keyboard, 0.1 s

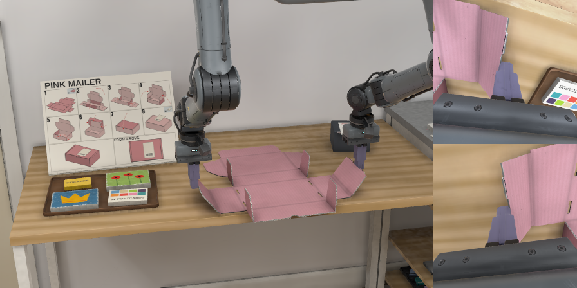R 399 779 1763, 1 100 0, -98 1 -21, 0. L -81 779 1659, 0 100 -1, -98 -1 -21, 0. Base. Camera 1585, -1 37 93, 100 2 0

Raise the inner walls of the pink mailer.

R> a13 r4 s3 L> d14 r4 w3
